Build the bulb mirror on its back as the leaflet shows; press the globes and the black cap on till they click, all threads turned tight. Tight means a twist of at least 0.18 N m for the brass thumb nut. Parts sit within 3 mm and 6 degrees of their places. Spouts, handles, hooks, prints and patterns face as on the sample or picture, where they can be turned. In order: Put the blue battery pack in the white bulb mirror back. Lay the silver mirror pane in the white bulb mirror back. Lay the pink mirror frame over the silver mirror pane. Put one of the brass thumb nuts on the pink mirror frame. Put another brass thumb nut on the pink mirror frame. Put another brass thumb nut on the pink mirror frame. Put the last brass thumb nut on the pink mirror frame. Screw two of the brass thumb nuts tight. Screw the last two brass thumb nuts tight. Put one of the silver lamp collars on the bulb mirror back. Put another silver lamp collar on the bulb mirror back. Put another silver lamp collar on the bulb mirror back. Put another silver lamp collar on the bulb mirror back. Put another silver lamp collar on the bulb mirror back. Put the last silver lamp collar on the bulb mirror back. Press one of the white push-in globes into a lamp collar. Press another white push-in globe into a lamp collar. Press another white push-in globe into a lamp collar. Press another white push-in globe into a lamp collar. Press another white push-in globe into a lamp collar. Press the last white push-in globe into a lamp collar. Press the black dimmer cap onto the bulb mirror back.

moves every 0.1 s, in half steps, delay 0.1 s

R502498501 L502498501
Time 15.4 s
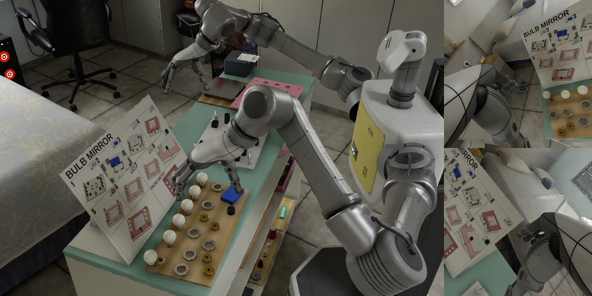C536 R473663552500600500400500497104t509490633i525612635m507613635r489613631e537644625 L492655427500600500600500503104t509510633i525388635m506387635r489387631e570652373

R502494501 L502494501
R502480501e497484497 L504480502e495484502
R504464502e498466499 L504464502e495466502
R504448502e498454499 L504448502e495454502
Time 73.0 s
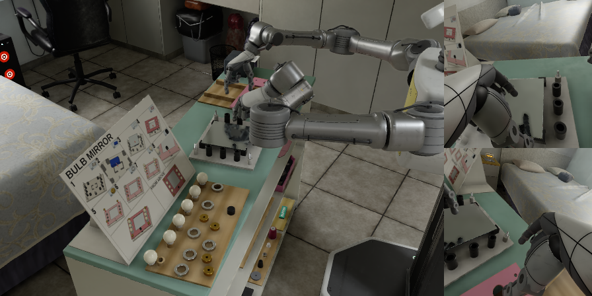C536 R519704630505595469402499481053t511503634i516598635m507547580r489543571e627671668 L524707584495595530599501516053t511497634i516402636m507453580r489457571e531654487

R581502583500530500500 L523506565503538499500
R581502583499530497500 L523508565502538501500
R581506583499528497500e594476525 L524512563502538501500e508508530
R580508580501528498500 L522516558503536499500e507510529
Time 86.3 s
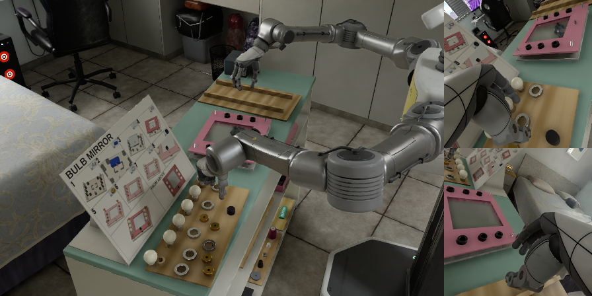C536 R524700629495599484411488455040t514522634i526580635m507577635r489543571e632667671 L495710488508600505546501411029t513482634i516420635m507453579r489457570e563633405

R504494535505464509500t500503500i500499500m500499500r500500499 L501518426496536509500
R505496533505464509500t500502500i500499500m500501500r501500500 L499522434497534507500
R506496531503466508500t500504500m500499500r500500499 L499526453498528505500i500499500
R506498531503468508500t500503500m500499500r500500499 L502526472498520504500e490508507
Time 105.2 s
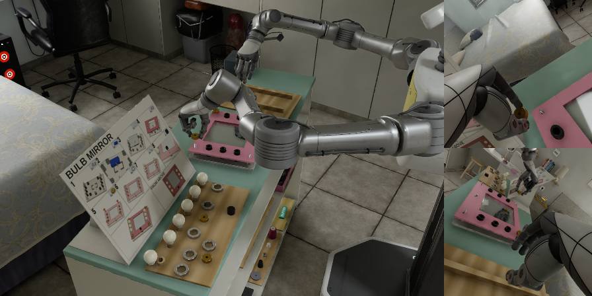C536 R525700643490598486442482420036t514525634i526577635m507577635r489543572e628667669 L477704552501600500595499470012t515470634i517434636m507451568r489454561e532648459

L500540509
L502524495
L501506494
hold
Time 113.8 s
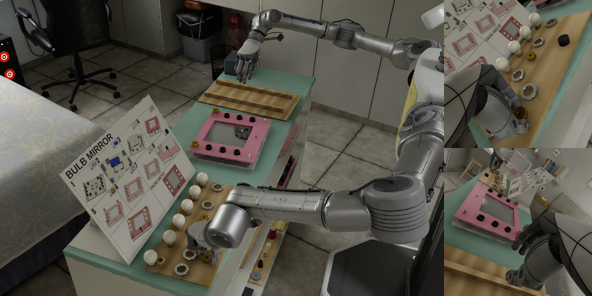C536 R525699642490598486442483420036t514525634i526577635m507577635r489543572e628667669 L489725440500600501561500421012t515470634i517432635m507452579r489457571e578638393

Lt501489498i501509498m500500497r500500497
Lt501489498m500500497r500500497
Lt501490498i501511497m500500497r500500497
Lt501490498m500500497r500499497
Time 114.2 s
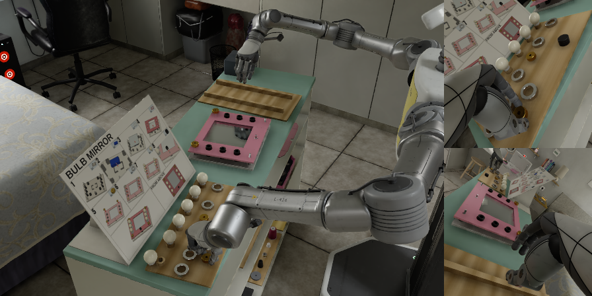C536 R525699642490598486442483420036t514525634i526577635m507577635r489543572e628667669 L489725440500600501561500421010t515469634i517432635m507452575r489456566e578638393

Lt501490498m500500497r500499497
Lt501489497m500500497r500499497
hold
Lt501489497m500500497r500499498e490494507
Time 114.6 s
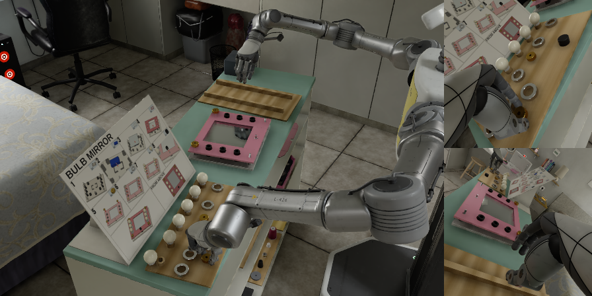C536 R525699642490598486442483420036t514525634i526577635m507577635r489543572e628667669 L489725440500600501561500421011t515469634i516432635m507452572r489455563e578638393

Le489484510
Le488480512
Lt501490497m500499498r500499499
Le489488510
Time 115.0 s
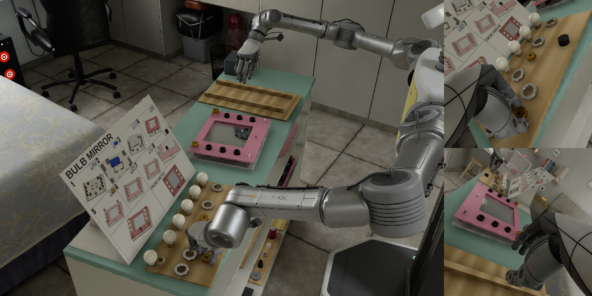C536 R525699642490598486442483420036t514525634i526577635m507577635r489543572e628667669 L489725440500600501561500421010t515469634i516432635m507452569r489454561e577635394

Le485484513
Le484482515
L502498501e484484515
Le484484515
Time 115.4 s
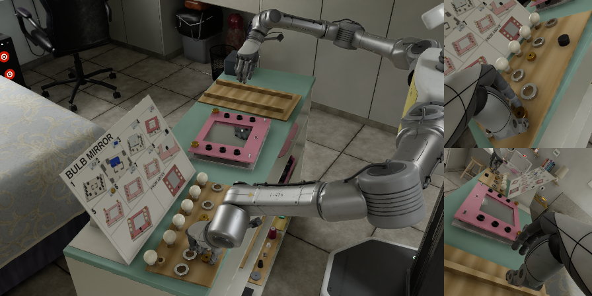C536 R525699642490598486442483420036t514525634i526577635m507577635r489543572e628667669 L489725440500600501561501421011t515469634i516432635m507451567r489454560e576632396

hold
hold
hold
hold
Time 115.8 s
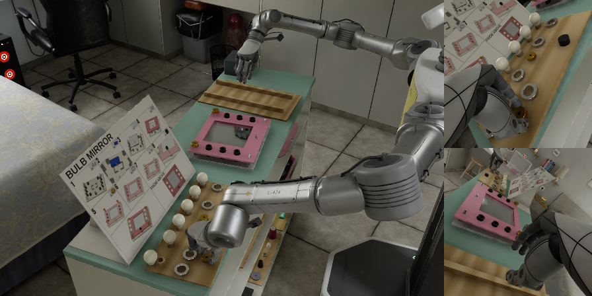C536 R525699642490598486442483420036t514525634i526577635m507577635r489543572e628667669 L489725440500600501561500421011t515469634i516432635m507451567r489454560e574629397

L505478509497498501500
L508462521497494501500
L518456548500488500500
L528462574500484500500e509484500
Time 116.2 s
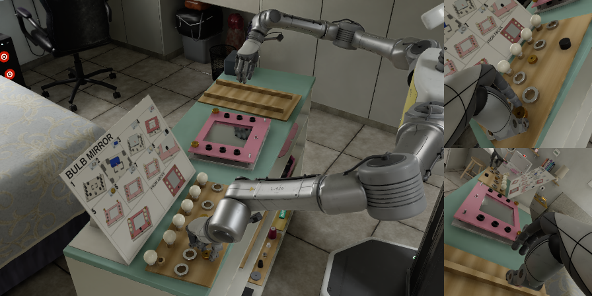C536 R525699642490598486442483420036t514525634i526577635m507577635r489543572e628667669 L490722442500600499562500422011t515469634i516432635m507451567r489454560e576628396

L533468596500480500500e500486504
L534474605500480500500
L537480607502480501500
L537484607502478501500
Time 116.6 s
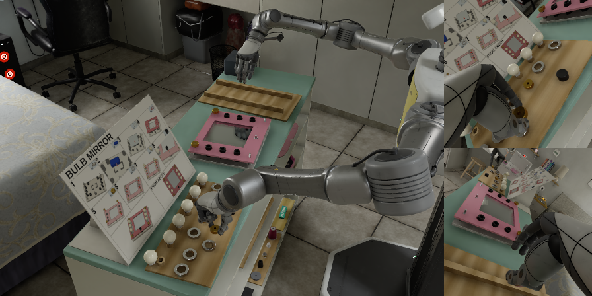C536 R525699642490598486442482420036t514525634i526577635m507577635r489543572e628667669 L496715460501600499572499431011t515469634i516432635m507451567r489454560e578625396

L536486606502478501500
L536488606501478503500
L536488606502478501500e443504544
L535490608502478501500
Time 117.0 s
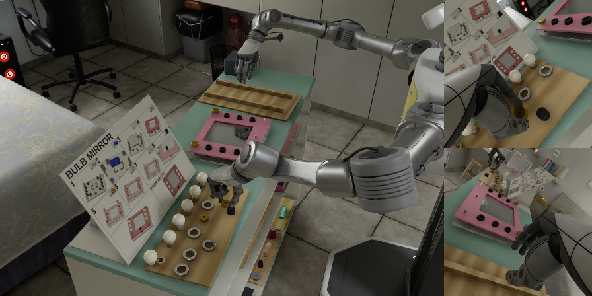C536 R525699642490598486442483420036t514525634i526577635m507577635r489543572e628667669 L503713482500600499582499442011t515469634i516432635m507451567r489454560e571627400

L535490608502480501500
L536492606502480501500
L536492604502480501500
L536494604500480500500e424502600
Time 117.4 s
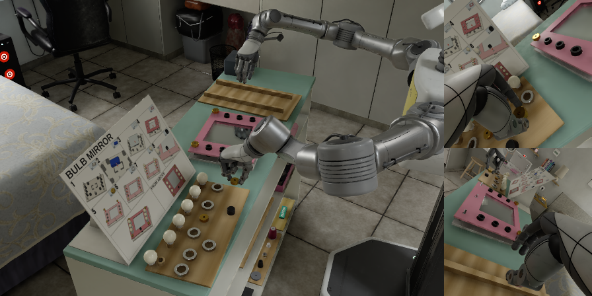C536 R525699642490598486442483420036t514525634i526577635m507577635r489543572e628667669 L510711504500600500590500456011t515469634i516432635m507451567r489454560e557628412

L538494605500478500500e427498614
L537494607500478500500e432498621
L536496606500480500500e441502625
L536496606500480500500e450500631
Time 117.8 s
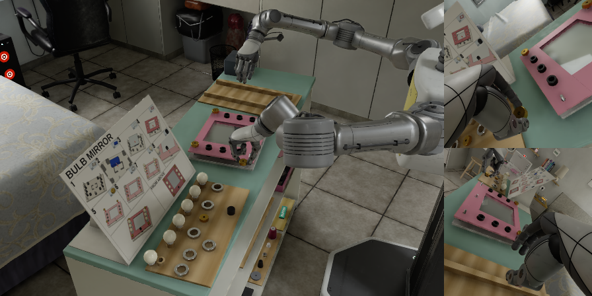C536 R525700643490598486442483420036t514525634i526577635m507577635r489543572e628667669 L517710526500600500595500470011t515469634i516432635m507451567r489454560e543629434

L536496604500480500500e461500636
L536496604500480500500e471502636
L536496604500480500500e482504637
L536496604500478500500e492506639
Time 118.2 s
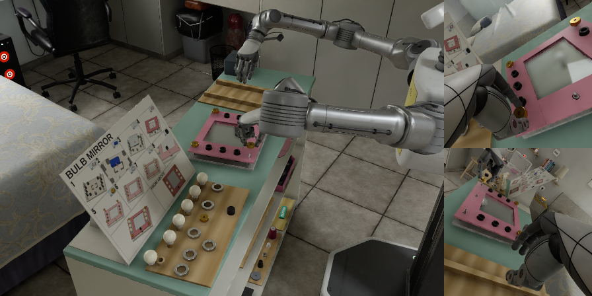C536 R525700643490598486442483420036t514525634i526577635m507577635r489543572e628667669 L524710549500600500599500484011t515469634i516432635m507451567r489454560e534628462

L536498604502478501500e501508634
L535500603502480501500e511512632
L535500603501480503500e519512627
L535500602500480500500e527514624
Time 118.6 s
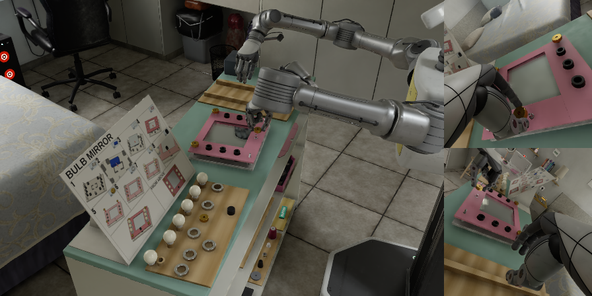C536 R525700643490598486442482420036t514525634i526577635m507577635r489543572e628667669 L532710571500600500600500500011t515469634i516432635m507451567r489454560e534629490

L535500597500482500500
L530502588502482501500
L522510563502486501500
L513514539502492501500
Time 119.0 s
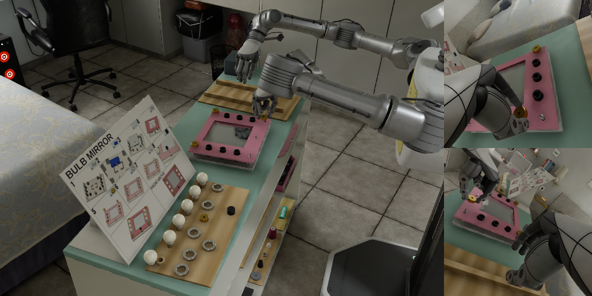C536 R525700643490598486442482420036t514525634i526577635m507577635r489543572e628667669 L538711592500600499599500514011t515469634i516432635m507451567r489454560e541632514

L506510516
hold
hold
hold
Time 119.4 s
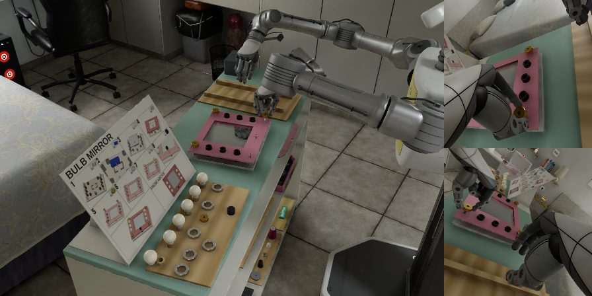C536 R525700643490598486442482420036t514525634i526577635m507577635r489543572e628667669 L540713598500600500598500518011t515469634i516432635m507451567r489454560e543635520

hold
hold
L502498496
L502498495
hold
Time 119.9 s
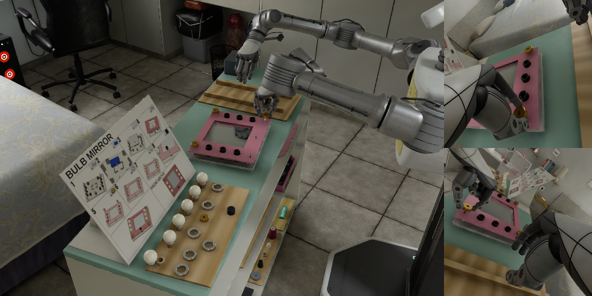C536 R525700643490598486442482420036t514525634i526577635m507577635r489543572e628667669 L540713597500600500598500518011t515469634i516432635m507451567r489454560e543635519

hold
hold
L500506496
L499512493
L501516494
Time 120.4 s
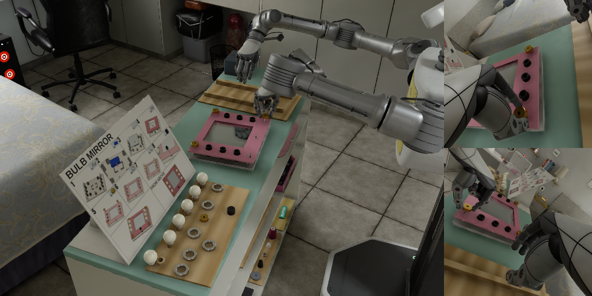C536 R525700643490598486442482420036t514525634i526577635m507577635r489543572e628667669 L540714597500600500598500518011t515469634i516432635m507451567r489454560e543635519

L502516496500506500500
L502510496500544500500e486498472
L502504496500588500500e472486435
L501502494500610500500
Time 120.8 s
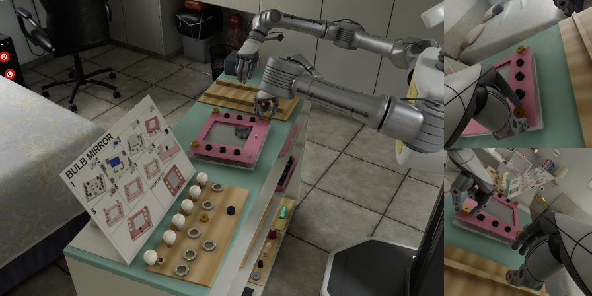C536 R525700643490598486443482420036t514525634i526577635m507577635r489543572e628667669 L540716597500600500600500498011t515469634i516432635m507451567r489454560e541636517

L501502494500616500500e465502403
L501502494501616498500e472498406
L499502493501616498500
L499502493501618498500e491478441
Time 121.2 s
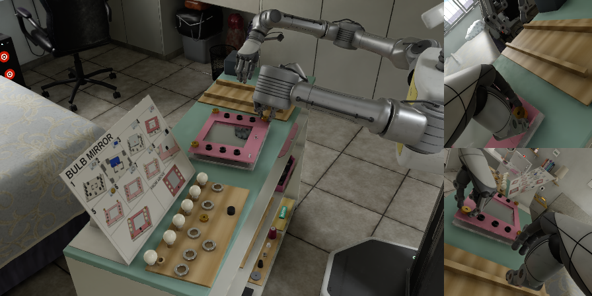C536 R525700643490598486442482420036t514525634i526577635m507577635r489543572e628667669 L541716597500600499566499425011t515469634i517433635m507451567r489454560e535634499

L498504495501610498500
L495500496503570499500
hold
hold
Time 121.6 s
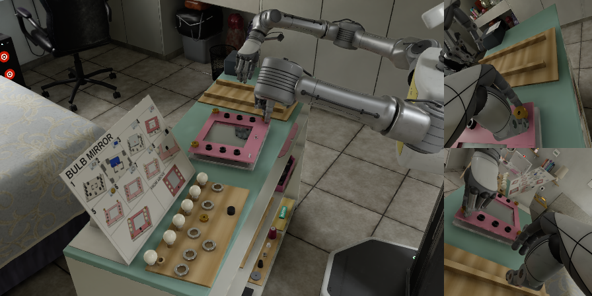C536 R525699643490598486443482420036t514525634i526577635m507577635r489543572e628667669 L541716597499600499510499401011t515469634i517433635m507451567r489454560e536626493

L495502496501500498500
hold
hold
L501498498
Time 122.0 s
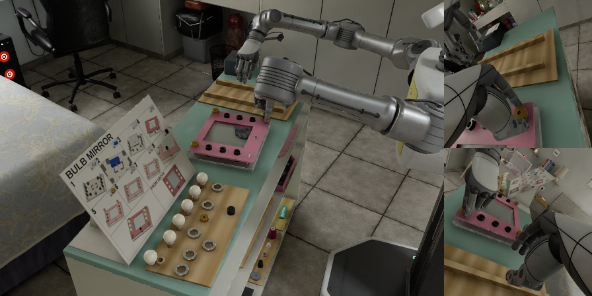C536 R525699643490598486443482420036t514525634i526577635m507577635r489543572e628667669 L541716597500600500510500400011t515469634i517433635m507451567r489454560e536626492

hold
hold
hold
L501498498
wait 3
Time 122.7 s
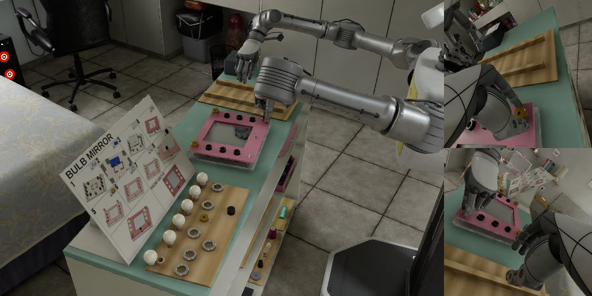C536 R525699643490598486443482420036t514525634i526577635m507577635r489543572e628667669 L541716597500600499510499400011t515470634i517433635m507451567r489454560e536626492

Lt501489498i501509498
L497500497t501495499i501504499
L495502496t500500499i500500499
L495502496500502500500t500501500i500499500
L497498497
L500478496502498501500t500501500i500499500
L497458488502492501500t500501500i500499500
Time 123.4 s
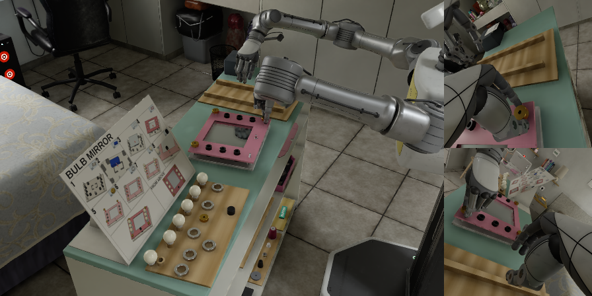C536 R525700643490598486442482420036t514525634i526577635m507577635r489543572e628667669 L540717597501600499509499400014t515471634i517431635m507451567r489454560e536625493

L487450461500480500500t499505500i500494500m500500501r500501501
L473456433500470500500t499508500i500490500m500501505r500502505
L463468411500464500500t499508500i500490500m500501506r500501506e497490415
L458478402500462500500t499505500i500493500m500500506r500501506e499496414
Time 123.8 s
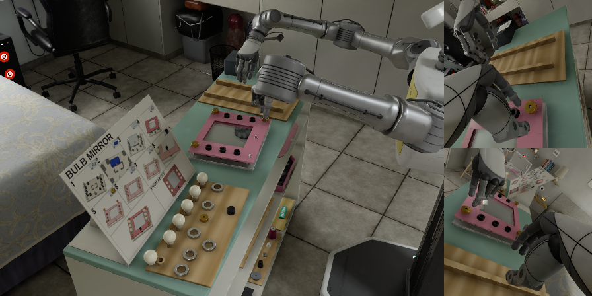C536 R525699643490598486443482420036t514525634i526577635m507577635r489543572e628667669 L537708590500600500522500402021t514475634i517425635m507451569r489455561e536621483

L458484402498460499500m500500507r500501506e503496416
L460486403498460499500r500501505e507500422
L458490402497460501500m500501505e509500421
L457492400499460502500e513502422
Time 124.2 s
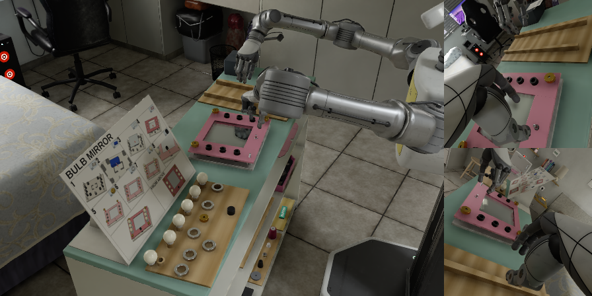C536 R525700643490598486442482420036t514525634i526577635m507577635r489543572e628667669 L528704570500600500549500413029t514480634i517419635m507452577r489456570e536621464

L457494400500460500500r500500501e518500427
L457496400498460499500
L459500400498460499500
L458500402498462499500
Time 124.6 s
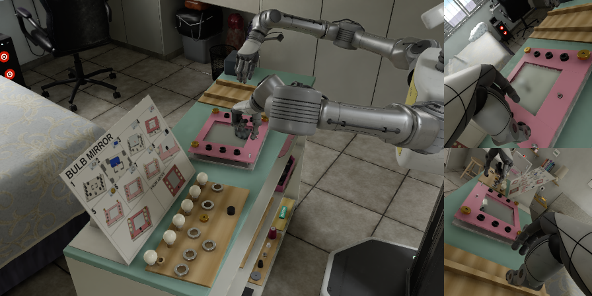C536 R525700643490598486443482420036t514525634i526577635m507577635r489543572e628667669 L519703549500600500572500430029t513480634i517419635m507453580r489456571e540621447

L457502401498462499500e524502443
L457502401499460502500e525498450
L458502402499460502500e525502450
L458504402497460501500
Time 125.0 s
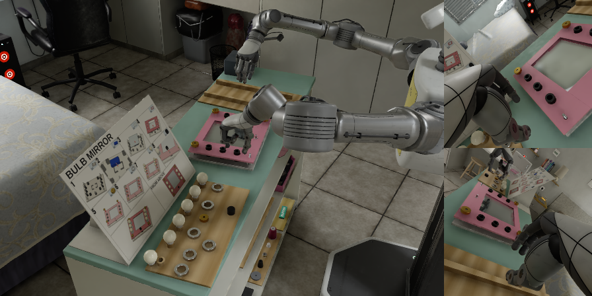C536 R525699643490598486442482420036t514525634i526577635m507577635r489543572e628667669 L510703529500600500588500453029t514480634i517419635m507453580r489456571e545621433

L458506402498460499500
L458508402500460500500
L458510402499460502500e522506466
L458512402497460501500e519504473
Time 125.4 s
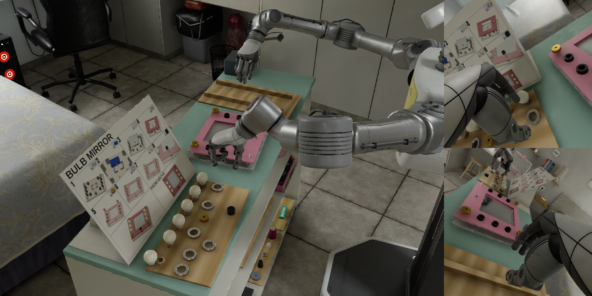C536 R525699643490598486442482420036t514525634i526577635m507577635r489543572e628667669 L502705511500600500597500477029t514480634i517419635m507453580r489456571e551623422

L458516404498462499500e515508476
L459520407498462499500e511512481
L463528413499462502500e506514487
L467536422499464502500
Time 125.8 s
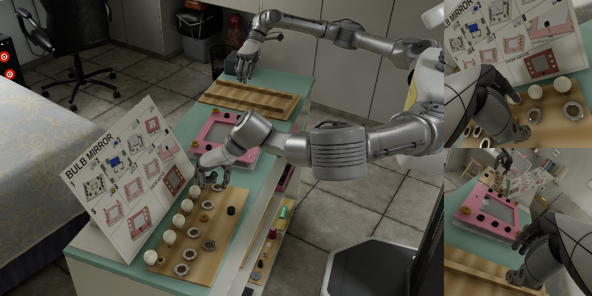C536 R525699643490598486442482420036t514525634i526577635m507577635r489543572e628667669 L491708488501600500600499509029t514480634i517419635m507453580r489456571e556625416

L478540446499472502500
L489536471499482502500
L498522490
hold
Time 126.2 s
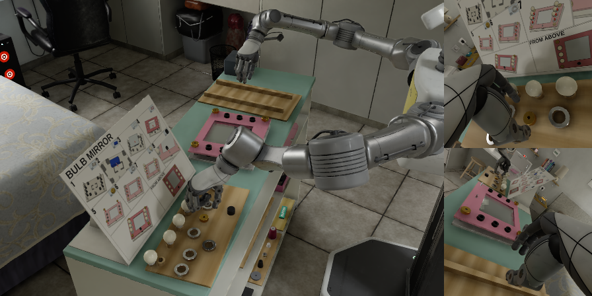C536 R525699642490598486442483420036t514525634i526577635m507577635r489543572e628667669 L486716476500600500596500529029t514480634i517419635m507453580r489456571e556628414

hold
L504496502500500500500
L502498501
L502500501t500499500i500501500
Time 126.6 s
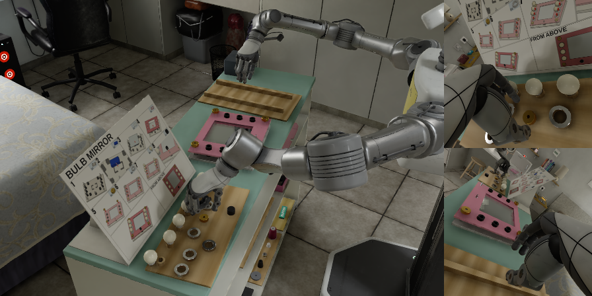C536 R525699642490598486442482420036t514525634i526577635m507577635r489543572e628667669 L486718476500600500595500530029t514480634i517419635m507453580r489456571e555629415

L502508501t501496500i500504500
L502518501
L500526500t501496500i500504500
L500528500t501497500i500504500
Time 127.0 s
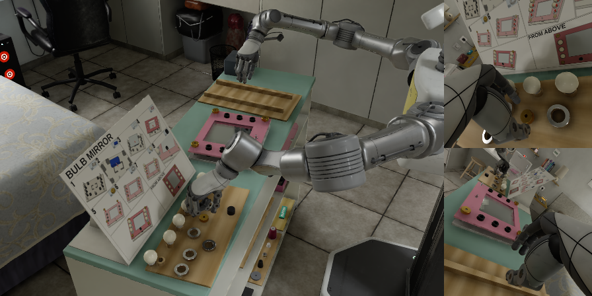C536 R525699642490598486442482420036t514525634i526577635m507577635r489543572e628667669 L486720476500600500596500530024t514477634i517422635m507453580r489456571e555630415

L502522501t501497500i500504500
L503516499t501497500i500504500
Lt500497500i499504500
Lt500497500i499504500
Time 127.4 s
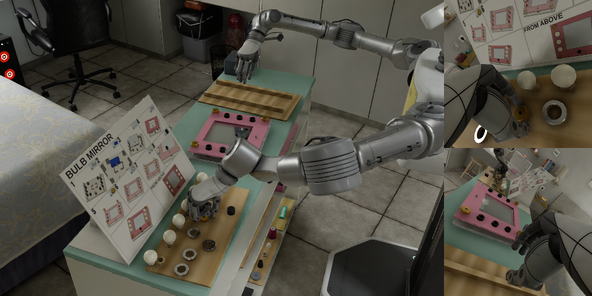C536 R525699642490598486442482420036t514525634i526577635m507577635r489543572e628667669 L486725476500600500596500530018t515474634i517426635m507453580r489456571e553632416

Lt501497500i500504500
L502498501t500497500i500505500
Lt501497500i501505500
Lt500497500i500503500
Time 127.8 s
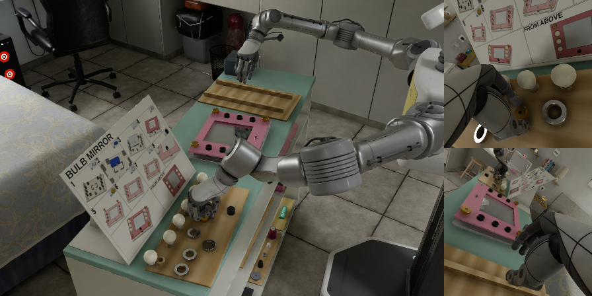C536 R525699642490598486442482420036t514525634i526577635m507577635r489543572e628667669 L486725476500600500596500530013t515471634i516431636m507453580r489456571e553633416

Li501503499
Lt500493498i501507497m500500498r500500497
Lt501489497i502511496m500500496
Lt501489497i501510497r500500497
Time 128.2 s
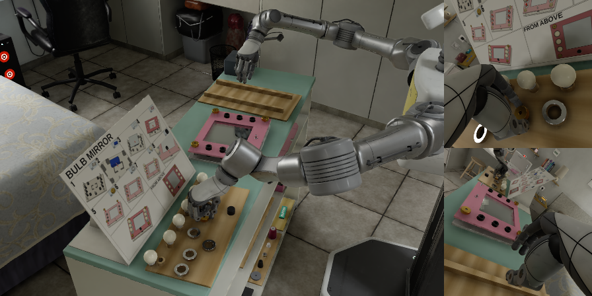C536 R525699642490598486442482420036t514525634i526577635m507577635r489543572e628667669 L486725476500600500596500530012t515470634i517432635m507453579r489456570e553633416

Lt501489498m500500497r500500497
Lt501489498m500500497r500500497
Lt501489497m500500497r500500497
L504496502t501490497i502510497m500500497r500500497
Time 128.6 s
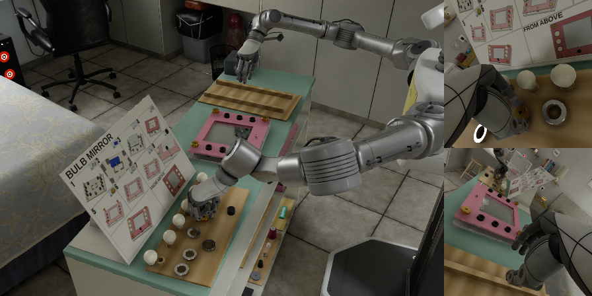C536 R525699642490598486442482420036t514525634i526577635m507577635r489543572e628667669 L486725476500600500596500530011t515470634i516432635m507453575r489456566e553633416

Lt501490497m500500497r500499497
hold
Lt501490498m500500497r500499497
hold
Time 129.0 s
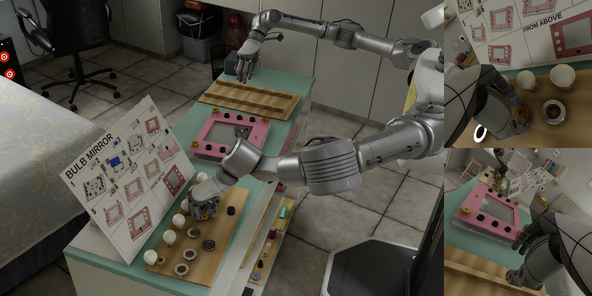C536 R525699642490598486442482420036t514525634i526577635m507577635r489543572e628667669 L486725477500600500596500530011t515470634i517432635m507452571r489455563e553633416

L503486499t501490498m500499497r500499498
L502466501500502500500e504480502
L509444513500510500500
L522430534500520500500
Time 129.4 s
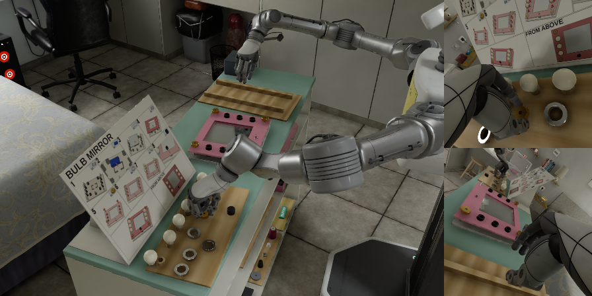C536 R525699642490598486442483420036t514525634i526577635m507577635r489543572e628667669 L486721477500600500596500528012t515470634i517432635m507452568r489454561e554631416

L535432558498526499500
L544442577500528500500
L552458589500530500500e485478528
L554468595500530500500
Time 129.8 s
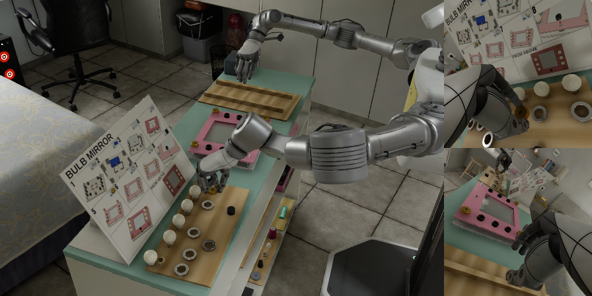C536 R525699642490598486442482420036t514525634i526577635m507577635r489543572e628667669 L493708490500600500599500510012t515470634i517432635m507452568r489454561e556625415

L556476595500530500500
L556484595501530498500
L556490595501530498500e468490556
L555494597501530498500
